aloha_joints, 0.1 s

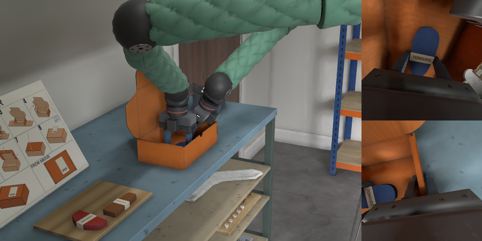R joints 78 16 -116 94 41 -60 86, 777 92 23, 49 6 -87, 25 -97 7, 23. L joints 84 42 -119 100 77 -58 -12, 724 223 18, 0 0 -100, -97 -25 0, 61. Torso joints 859. Base. Camera -386 1430 724, 63 -69 -35, -75 -67 -2
[1.459, 0.732, -2.078, 1.748, 1.348, -1.012, -0.212, 0.55, 1.370, 0.276, -2.017, 1.642, 0.714, -1.056, 1.498, 0.20, 0.859, 0.000, 0.000, 0.000]

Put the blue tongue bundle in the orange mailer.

[1.457, 0.732, -2.078, 1.746, 1.346, -1.010, -0.213, 0.74, 1.364, 0.276, -2.020, 1.640, 0.696, -1.051, 1.507, 0.20, 0.859, 0.000, 0.000, 0.000]
